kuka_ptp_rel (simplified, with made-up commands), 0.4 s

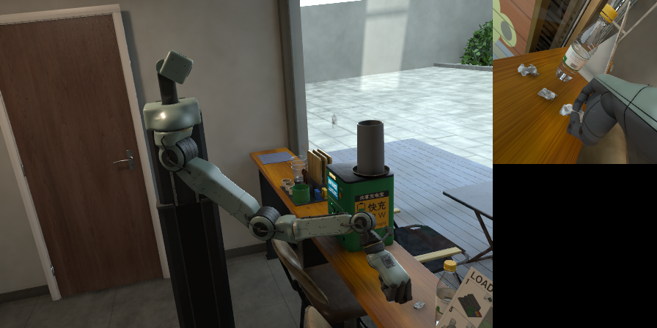R joints -57 46 57 -26 -75 44, 556 598 36, 0 0 -100, 97 23 0, 0, tips 23 44 129, 26 62 131, 8 54 76, -13 51 68. Torso joints 672. Base. Camera 1544 31 881, -94 14 -31, 18 98 -11

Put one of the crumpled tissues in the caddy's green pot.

PTP_REL {A1 -0.02, A2 0.72, A3 3.47, A4 0.39, A5 -3.81, A6 -1.82}
